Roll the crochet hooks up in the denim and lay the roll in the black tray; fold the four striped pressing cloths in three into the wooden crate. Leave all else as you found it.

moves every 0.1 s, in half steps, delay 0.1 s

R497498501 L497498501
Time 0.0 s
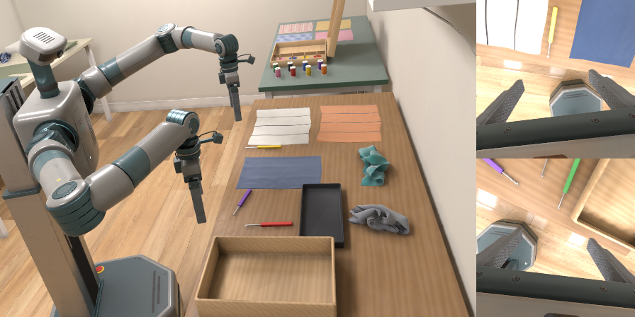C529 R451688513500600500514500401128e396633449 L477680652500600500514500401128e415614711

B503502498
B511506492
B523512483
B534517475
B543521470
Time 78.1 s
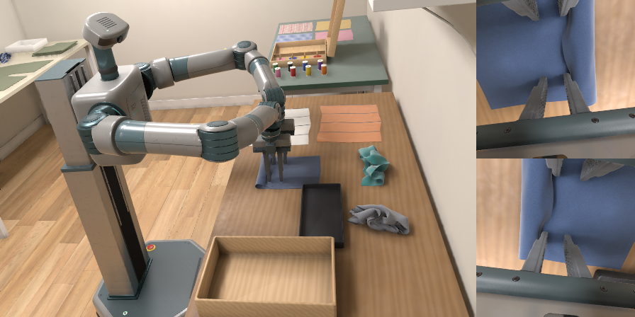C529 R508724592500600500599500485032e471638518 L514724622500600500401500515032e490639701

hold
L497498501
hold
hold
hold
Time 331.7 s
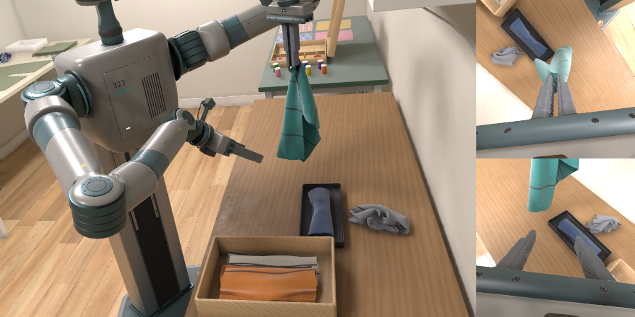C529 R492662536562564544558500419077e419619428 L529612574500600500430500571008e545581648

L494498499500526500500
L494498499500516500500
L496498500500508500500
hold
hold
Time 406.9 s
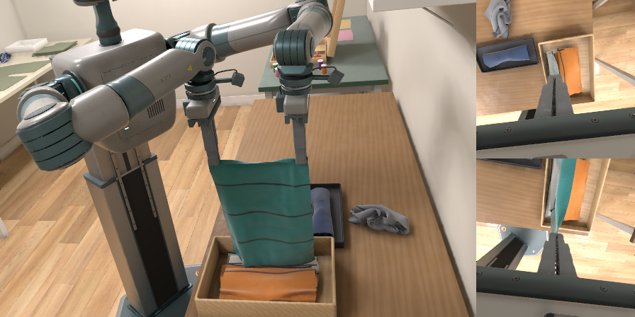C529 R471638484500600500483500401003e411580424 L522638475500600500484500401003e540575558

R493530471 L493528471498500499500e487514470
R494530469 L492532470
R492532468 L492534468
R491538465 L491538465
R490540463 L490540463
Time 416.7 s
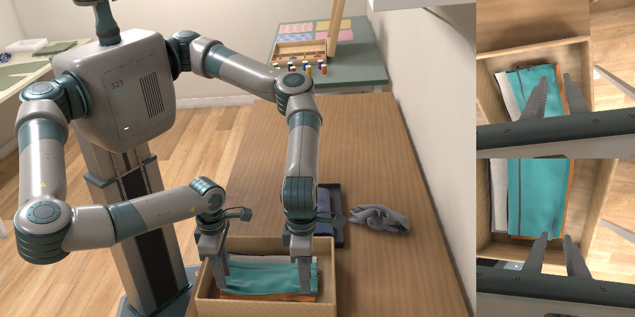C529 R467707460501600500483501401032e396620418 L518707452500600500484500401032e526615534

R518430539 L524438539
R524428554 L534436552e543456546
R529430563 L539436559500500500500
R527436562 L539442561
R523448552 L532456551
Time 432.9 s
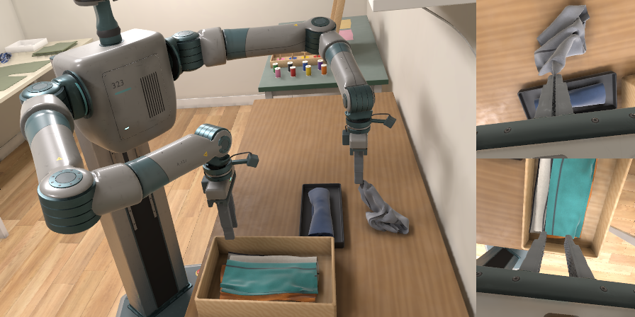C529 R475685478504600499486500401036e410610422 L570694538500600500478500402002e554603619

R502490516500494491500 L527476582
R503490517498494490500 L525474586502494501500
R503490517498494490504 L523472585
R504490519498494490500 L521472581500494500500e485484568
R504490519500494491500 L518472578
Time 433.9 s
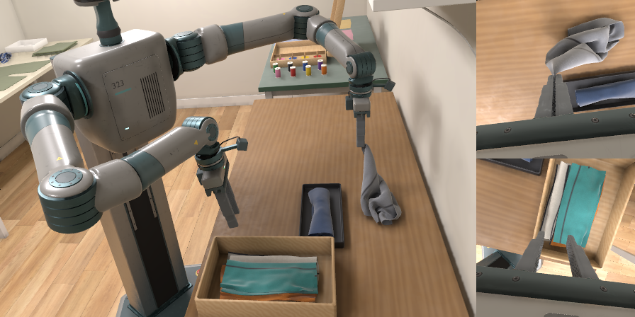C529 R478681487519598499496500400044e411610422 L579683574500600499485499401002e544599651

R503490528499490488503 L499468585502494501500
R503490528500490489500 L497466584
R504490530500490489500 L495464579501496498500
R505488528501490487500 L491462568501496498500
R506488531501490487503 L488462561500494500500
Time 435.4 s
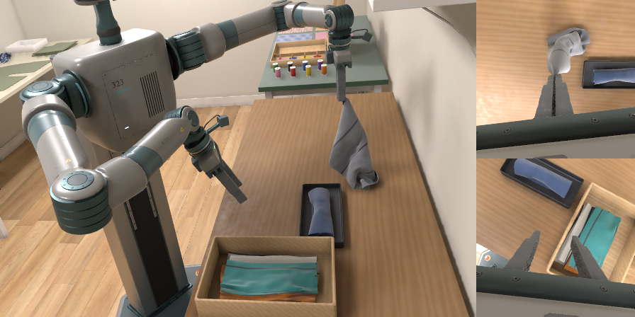C529 R483674506545589510520501402062e414614424 L568653600501600500502500400002e529598675

R507486529505486485500 L457426507501486503500
R508486532505486485505 L457428507500486500500
R508486532505488485500e496512498 L457428509500486500500
R507486534507488485500 L455430508500486500500
R508486532507488485500 L457434507501486503500
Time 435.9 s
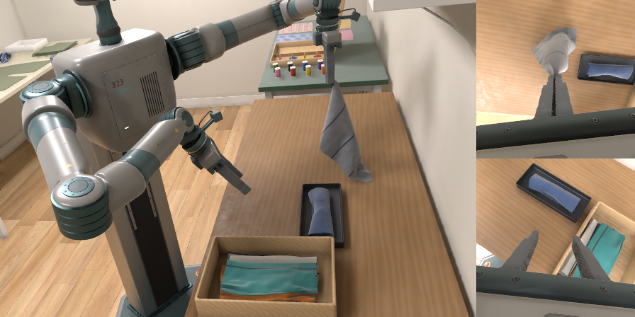C529 R485671513552583517529502404067e413616424 L560639601501600500511500401002e528597676

R508486532507488485505 L458438505501488503500
R509486535504486486500 L458440501501488503500
R509486535504486486500 L457444498500488500500
R506488531505488489500 L461452494500488500500
R505490524504492491500 L467462490500490500500
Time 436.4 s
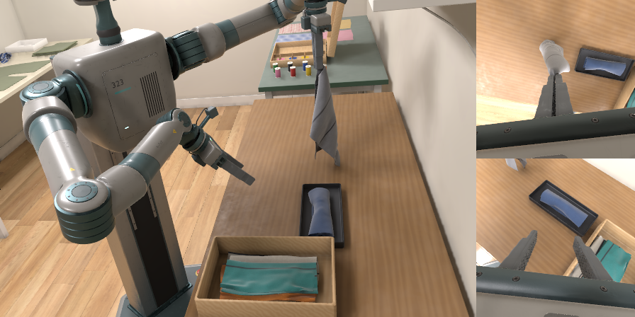C529 R487668521559576527540502408072e413620425 L550625602500600500522500402002e529594675

R502490521503494493500e502508501 L473470488e508480488
R503492519503494493500e503506503 L475474487500494500500e504476491
R504492521503492493500 L471470487500492500500e503472493
R506488531505490489500 L458456477500488500500e510462483
R507484538506486487504 L447444467500486500500e515450472
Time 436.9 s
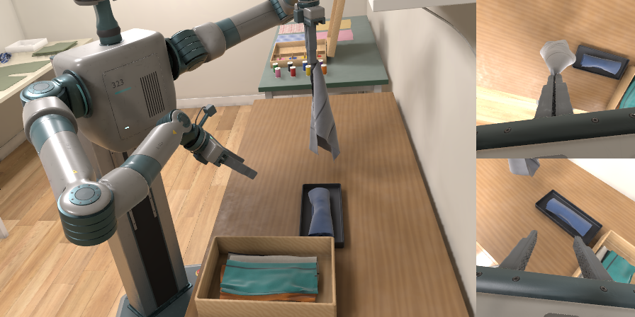C529 R489667526561572532545502411072e414622426 L545618598501600500528500404002e530589673

R509484543507486485500 L442442459499486502500
R509484543507486484500 L442444454499484502500
R510484542507486485500 L445450456499486502500
R509484539507488485500 L449454458500486500500
R508486532506490487500 L455460463500490500500
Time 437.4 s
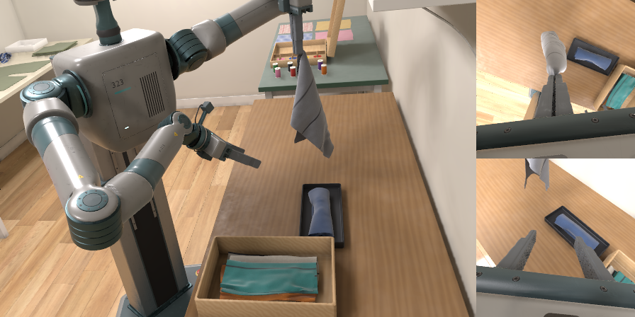C529 R491663535565564542554501416076e416627428 L533607589500600500538500408002e534577664

R504490526505492489504 L461466469499490502500
R503492519503494493500 L471476476499494502500
R501494513502496495500 L481484485
L488492492500498500500
R498496504
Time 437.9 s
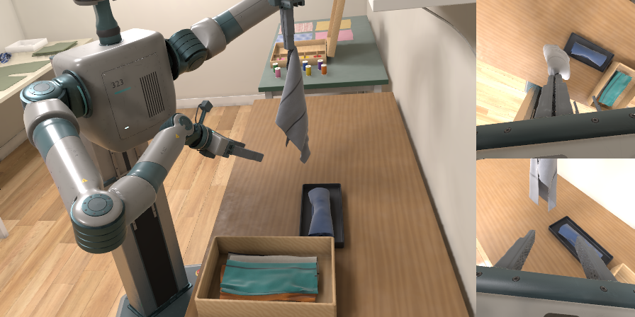C529 R493662539566559547558500418080e416630430 L528602584500600500543500410002e535572660

hold
hold
hold
hold
hold
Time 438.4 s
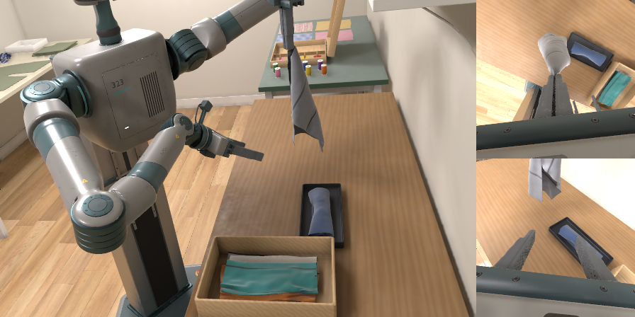C529 R493662539566559547558500418080e416630430 L528602584500600500543500410002e535571660

hold
hold
R496498500
hold
hold
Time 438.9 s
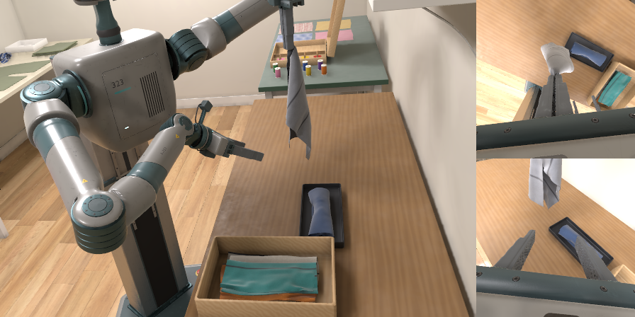C529 R492662539566559547558500418080e416630430 L528602584500600500543500410002e535571660

hold
hold
hold
hold
hold
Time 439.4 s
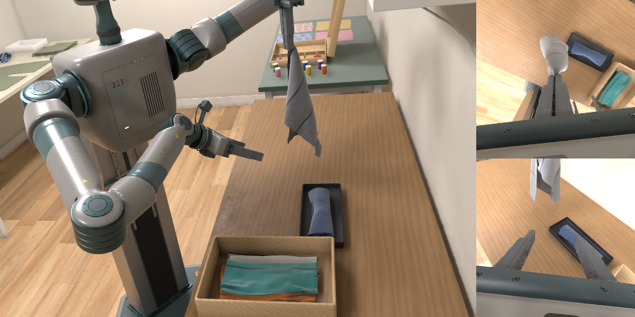C529 R492662539566559547558500418080e416630430 L528602584500600500543500410002e535571660

hold
hold
hold
hold
hold
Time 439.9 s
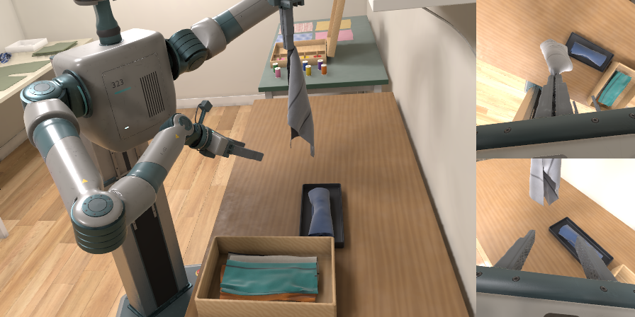C529 R492662539566559547558500418080e416630430 L528602584500600500543500410002e535571660

hold
hold
hold
hold
hold
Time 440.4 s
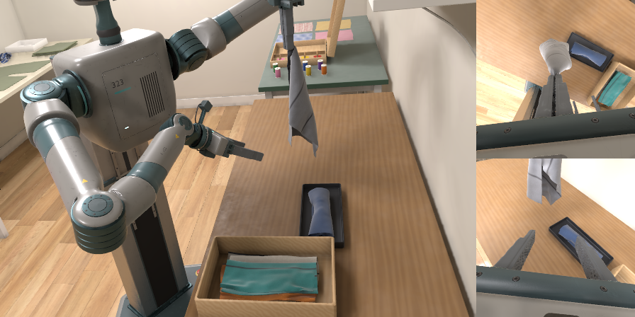C529 R492662539566559547558500418080e416630430 L528602584500600500543500410002e535571660

hold
hold
hold
hold
hold
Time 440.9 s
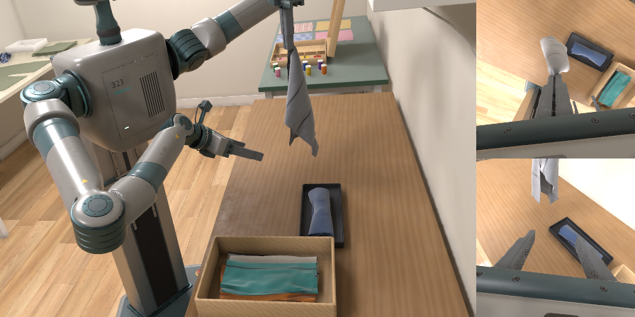C529 R492662539566559547558500418080e416630430 L528602584500600500543500410002e535571660

hold
hold
hold
hold
hold
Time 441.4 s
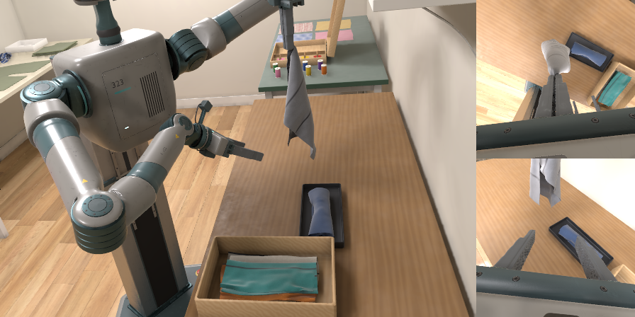C529 R492662539566559547558500418080e416630430 L528602584500600500543500410002e535571660

hold
hold
hold
hold
hold
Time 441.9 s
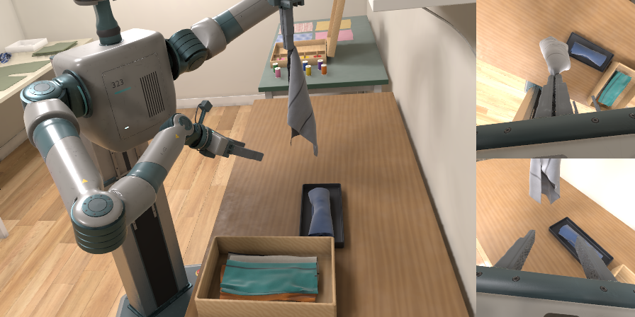C529 R492662539566559547558500418080e416630430 L528602584500600500543500410002e535571660

hold
hold
hold
hold
hold
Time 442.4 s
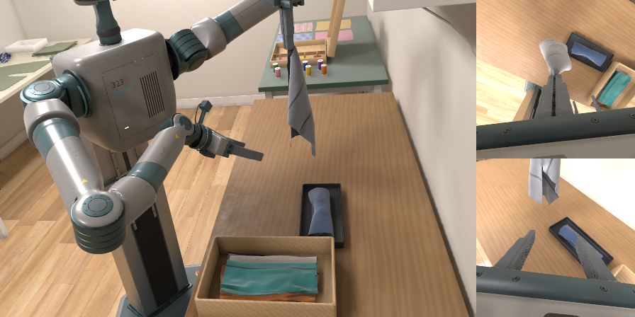C529 R492662539566559547558500418080e416630430 L528602584500600500543500410002e535571660

hold
hold
hold
hold
hold
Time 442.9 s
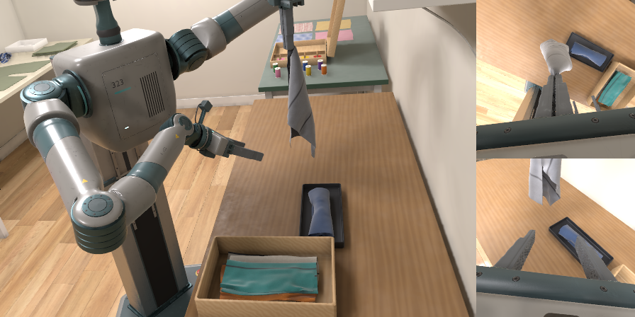C529 R492662539566559547558500418080e416630430 L528602584500600500543500410002e535571660

hold
hold
hold
hold
hold
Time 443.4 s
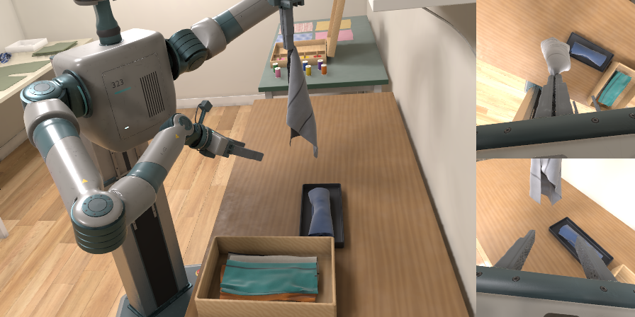C529 R492662539566559547558500418080e416630430 L528602584500600500543500410002e535571660

hold
hold
hold
hold
hold
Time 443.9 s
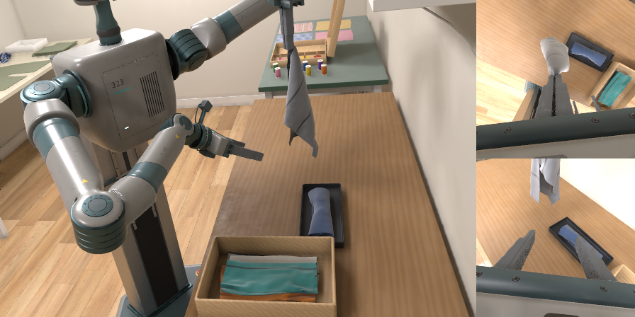C529 R492662539566559547558500418080e416630430 L528602584500600500543500410002e535571660

hold
hold
hold
hold
hold
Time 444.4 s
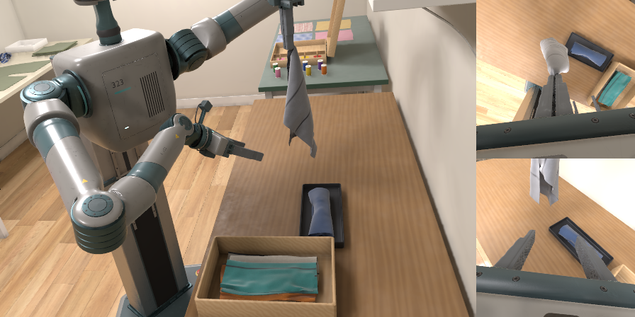C529 R492662539566559547558500418080e416630430 L528602584500600500543500410002e535571660

hold
hold
hold
hold
hold
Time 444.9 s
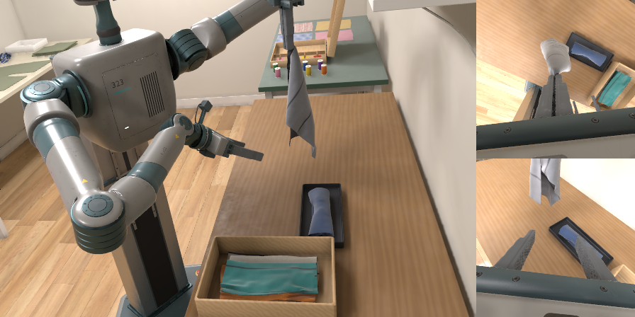C529 R492662539566559547558500418080e416630430 L528602584500600500543500410002e535571660

hold
hold
hold
hold
hold
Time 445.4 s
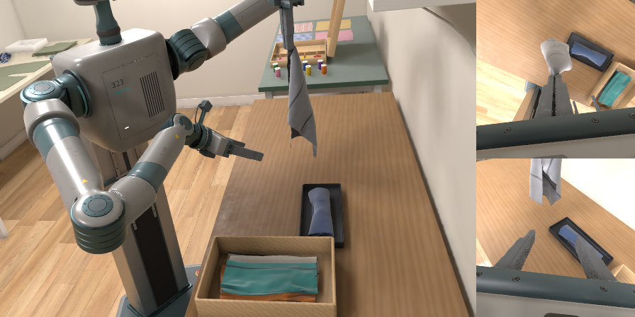C529 R492662539566559547558500418080e416630430 L528602584500600500543500410002e535571660

hold
hold
R500502504500498500496
R507504510500494500492
R515510520500490500500
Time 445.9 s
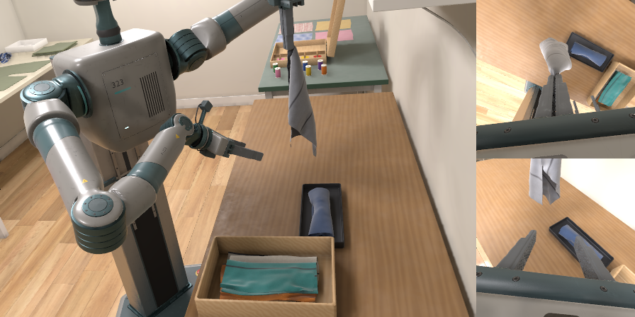C529 R493662540565559548559500419072e416630430 L528602584500600500543500410002e535571660

R525516528500486500495
R530522540500482500500
R538526548501480498496
R543528556503478497500e549490528
R546530560503476497496e553486533
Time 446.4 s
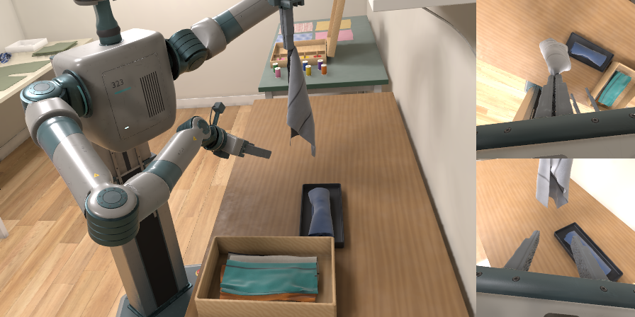C529 R500667547560558555568500427063e422629433 L528602584500600500543500410002e535571660

R547530561503476497500e558482537
R547530561503478497495e560482542
R547530562503480497500
R545526562503482497496
R540522557502486496500
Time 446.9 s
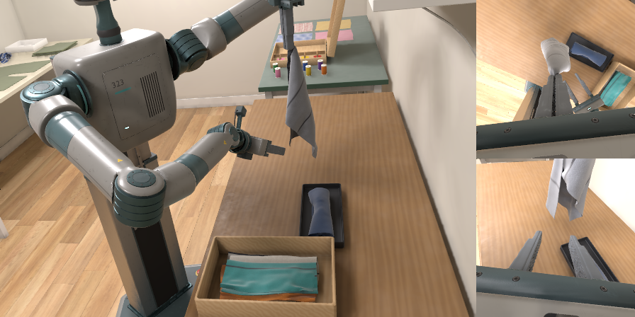C529 R512675563549555567581501441050e437625444 L528602584500600500543500410002e535571659

R534520550502490496500
R529516548501494498500
R525514546500496500500
R525510548
R525510546497498501500
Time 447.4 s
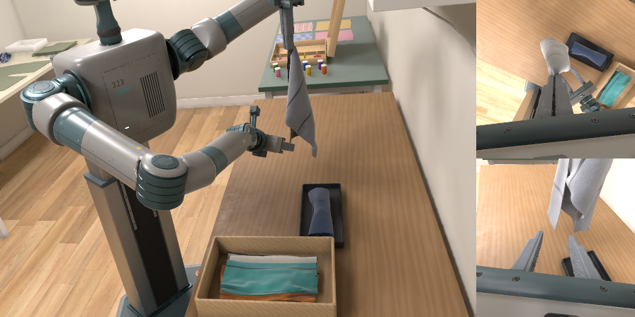C529 R519679574546555570584500445050e447625454 L528602584500600500543500410002e535571659

R523510547
R522510545
R517510540
R516506533
R511502525498500499500
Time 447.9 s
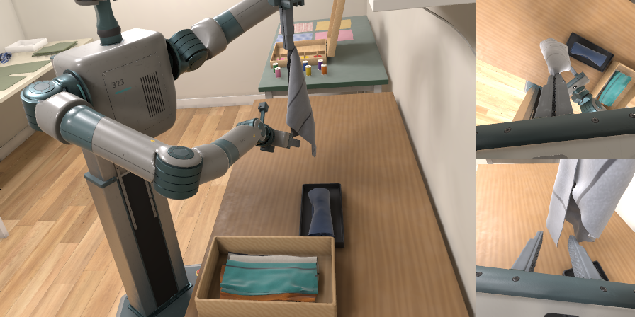C529 R524681584545556570584500446050e453626464 L528602584500600500543500410002e535571659

R507500518
hold
hold
R497498501
hold
hold
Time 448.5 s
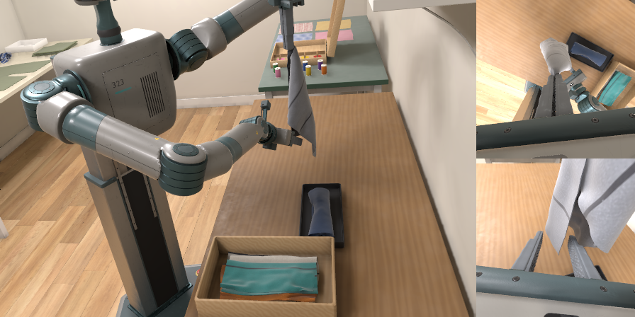C529 R525682586545556570584500446050e454627466 L528602584500600500543500410002e535571659

R496498500500500500488
hold
hold
hold
R497498501500500500487
hold
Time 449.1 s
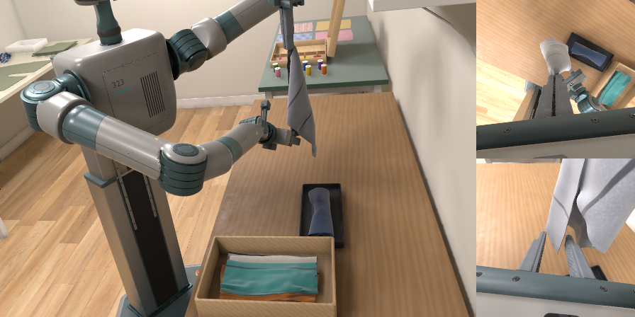C529 R525682586545556570584500446026e454627466 L528602584500600500543500410002e535571659

hold
hold
R496498500500500500488
hold
hold
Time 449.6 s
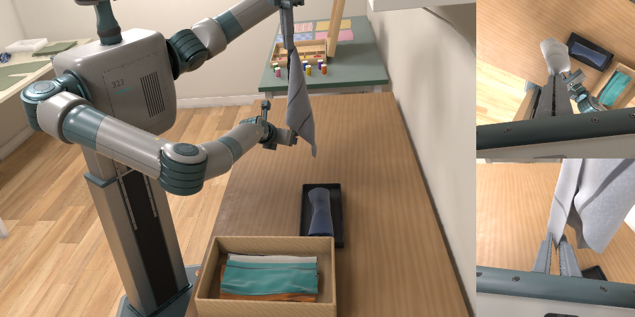C529 R525682586545556570584500446013e454626466 L528602584500600500543500410002e535571659

hold
R498498499501500498494
R498498499501500498494
R497498501500500500495
hold
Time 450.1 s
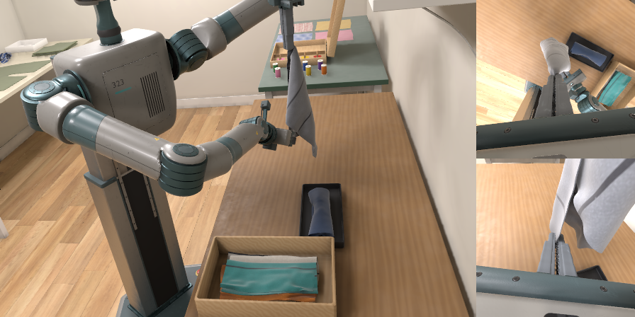C529 R525682586545556570584500446003e454627466 L528602584500600500543500410002e535571659

hold
hold
hold
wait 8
R494496495 L497498501500498500500
R491494490 L497500501500496500500
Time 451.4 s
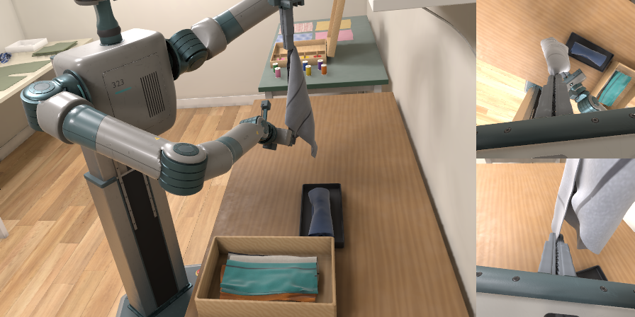C529 R525682586545556570584500446002e454626467 L528602584500600500543500410002e535571659

R489490480 L499502502497492501500
R484488473497500501500 L500506504497490501500
R481484463 L504508506495486502500
R477480459497502503500e487464466 L506510507497484503500
R475478452 L506512507494480504500
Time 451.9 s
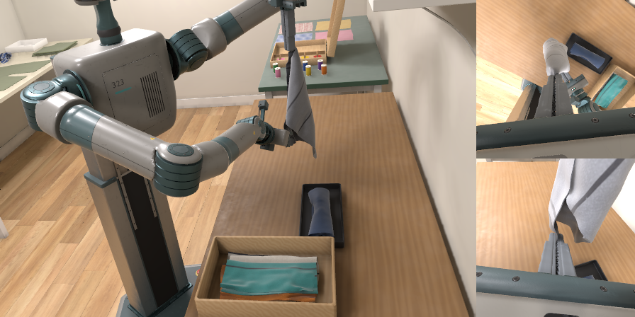C529 R523679580545557569584500446002e452623461 L529604585499600497550499414002e535574662

R473476448497502503500 L506514507494480504500
R472476446497500503500 L506516507494478504500
R470474445497500503500 L508516508496480505500
R472474444495500502500 L508516508496480505500
R473472447494500504500 L506516505494482504500
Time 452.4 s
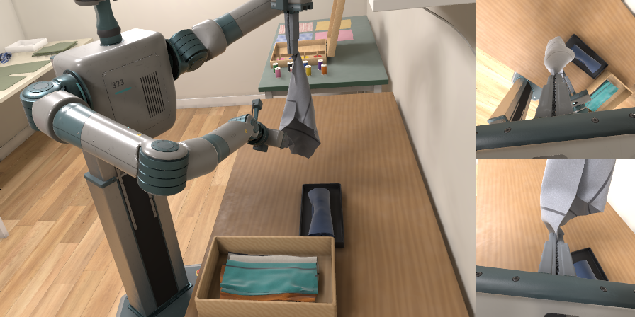C529 R517674567544560567583500445002e446614451 L531608586496600493563497423002e533579666

R473470448494500504500 L507518503494482504500
R474468449494500504500 L507520503494482504500
R473464448494500504500 L508522501493482506500
R472462446491498505500e476410474 L508524501493484506500
R470458445490498507500e478400481 L510526502493484506500
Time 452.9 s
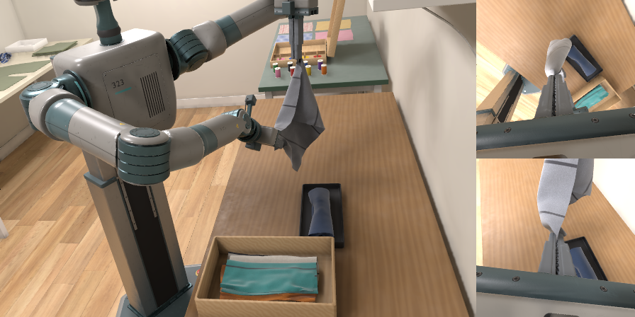C529 R512667555543565563583499445002e441600443 L534613587493599487573497432002e532585670

R471456443490498509500 L510526502492484508500
R472456446490498509500 L510528502494484508500
R473456447490498509500 L509528500494484508500
R476458450490498509500 L507528499493484506500
R477458453490498507500 L504528500493486506500
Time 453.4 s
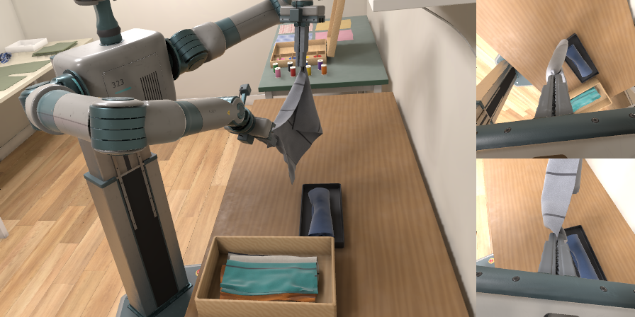C529 R508658543538572558584500445002e434581439 L537619587489598481581498442002e529591674

R479458458489498506500 L503528499493486506500
R480458461489498506500 L502528501495488506500
R484456462488498508500 L501530498494488508500
R485456460488496508500 L500532500494488508500
R485456460488496508500e481466498 L501534498492488508500
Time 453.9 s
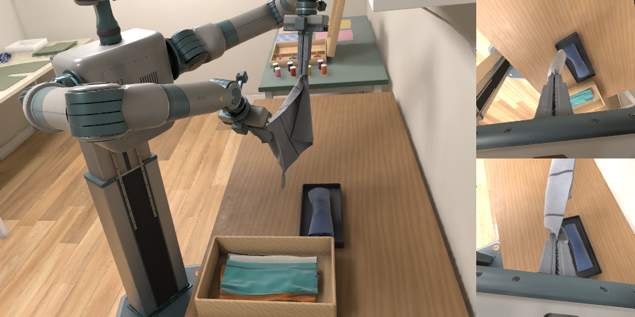C529 R504649534533578552585500447002e428573436 L538627587485596476586501450002e526596678

R484456462488496508500 L499534497492488508500
R485458465488498508500 L499532497493488506500
R486460467488498508500 L498530499495490506500
R489466471490498507500 L498526499495492506500
R491470476490498507500 L498522499496492505500
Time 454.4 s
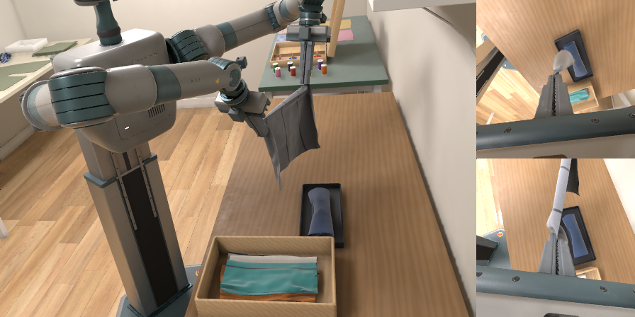C529 R502641527528584546586500448002e425567436 L538634587482594470590503456002e523600681

R491478481 L500516500497494503500
R492484488 L497510501499496502500
R492490492497500501500
L497500501
hold
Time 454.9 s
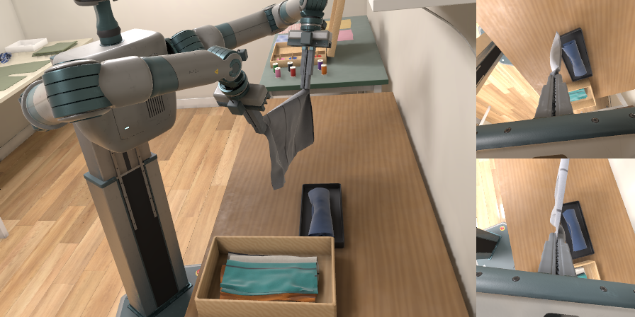C529 R501637524525587543586500449002e423563437 L538637586481592467591504459002e521603683

hold
L498498504
hold
R496498498
hold
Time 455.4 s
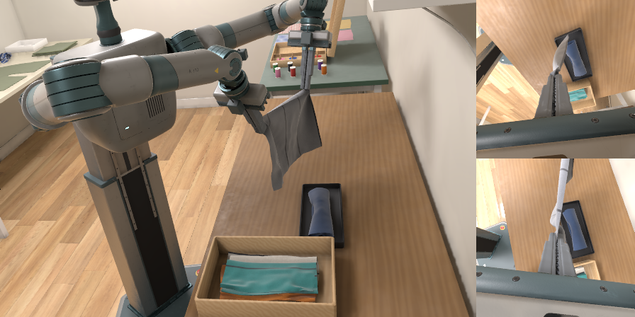C529 R501637524525587543586500449002e423563437 L538637586481592467591504459002e521603683

hold
hold
hold
hold
hold
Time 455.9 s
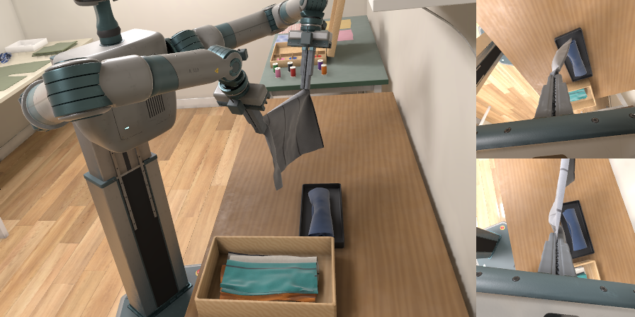C529 R501637524525587543586500449002e423563437 L538637586481592467591504459002e521603683

hold
hold
B497502507
B491506521
B483511538
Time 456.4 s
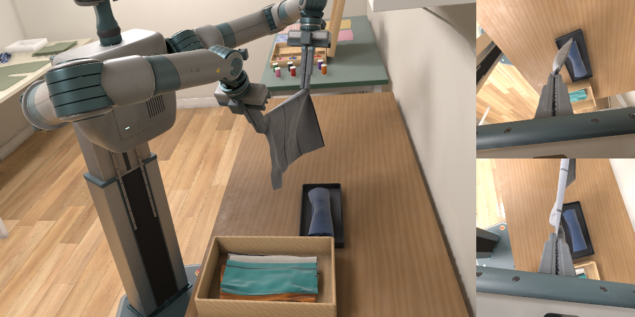C529 R502637527524587544587500451002e427563440 L538637591482593467592505462002e518603688

B476516552
B471518562
B469519567
B470519566
B473517560
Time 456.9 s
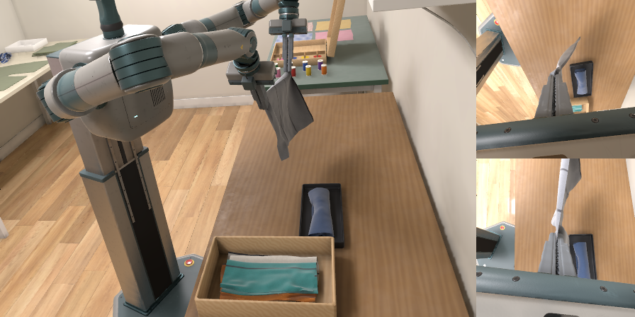C529 R504637572514587547596500472002e451563467 L525637641490592463599504483002e484603730

B478513549
B485509534
B493505516
hold
hold
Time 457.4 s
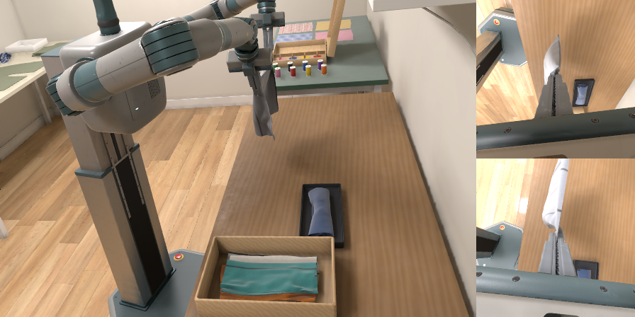C529 R502637590509587549598500482002e459564481 L515637662494592462600504494002e466602746

hold
hold
hold
R495498502 L495498502500500500500
R499500497 L499498497
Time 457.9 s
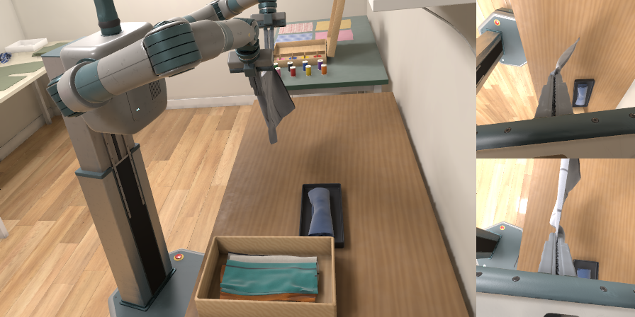C529 R502637590509587549598500482002e460563482 L515637662494592462600504494002e465603746

R507500494 L507500494
R516502494 L517500497
R531504494 L531502499
R546506494 L545506498
R562510493 L561510496503500497500
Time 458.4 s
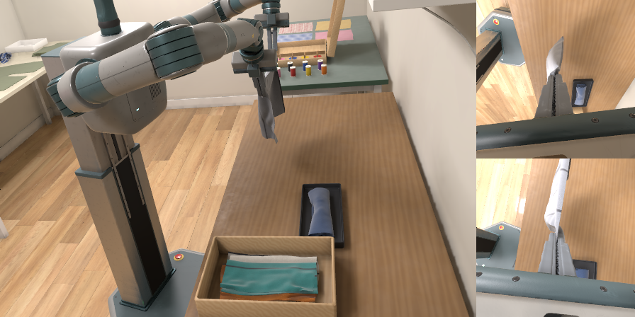C529 R506638590509587549598500482002e460565482 L519638661493592462600505494002e467601745

R576512492e527534523 L573512493
R586516490e531538529 L585514492
R593518489e533540534 L591516492503498499500
R597520489501500498500e537546540 L597518493503498497500
R601522490e538546548 L600520492
